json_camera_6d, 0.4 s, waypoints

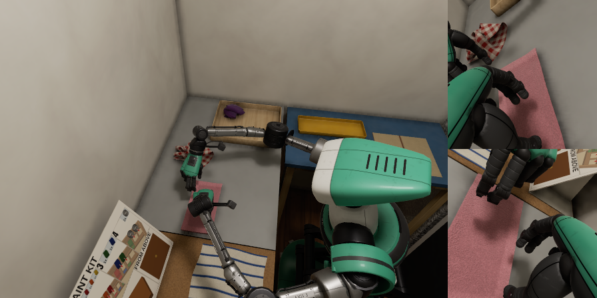R -118 143 1208, 1 68 73, -36 68 -64, 53, tips 15 13 124, 24 81 125, 7 81 125, -10 40 66, -22 40 59. L -58 236 1115, 1 68 74, 1 74 -68, 52, tips 15 -13 124, 24 -80 125, 6 -81 125, -10 -40 66, -21 -39 59. Base. Camera 1861, 0 -68 -73
{"right": {"position": [-0.118, 0.143, 1.208], "rotation": [0.931, 0.262, -0.253, -0.364, 0.680, -0.636], "gripper": 0.053, "thumb": [0.015, 0.013, 0.124], "index": [0.024, 0.081, 0.125], "middle": [0.007, 0.081, 0.125], "ring": [-0.010, 0.040, 0.066], "little": [-0.022, 0.040, 0.059]}, "left": {"position": [-0.058, 0.236, 1.115], "rotation": [1.000, -0.014, -0.006, 0.007, 0.735, -0.678], "gripper": 0.052, "thumb": [0.015, -0.013, 0.124], "index": [0.024, -0.080, 0.125], "middle": [0.006, -0.081, 0.125], "ring": [-0.010, -0.040, 0.066], "little": [-0.021, -0.039, 0.059]}, "base": [0.000, 0.000, 0.000]}

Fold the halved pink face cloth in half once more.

{"right": {"position": [-0.130, 0.199, 1.184], "rotation": [0.981, 0.135, -0.137, -0.192, 0.722, -0.664], "gripper": 0.054, "thumb": [0.015, 0.012, 0.124], "index": [0.024, 0.080, 0.125], "middle": [0.007, 0.082, 0.125], "ring": [-0.010, 0.040, 0.065], "little": [-0.021, 0.040, 0.059]}, "left": {"position": [-0.047, 0.207, 1.168], "rotation": [0.984, 0.126, -0.128, -0.179, 0.720, -0.670], "gripper": 0.054, "thumb": [0.015, -0.012, 0.124], "index": [0.023, -0.081, 0.125], "middle": [0.006, -0.081, 0.125], "ring": [-0.010, -0.040, 0.066], "little": [-0.021, -0.039, 0.059]}, "base": [0.000, 0.000, 0.000]}
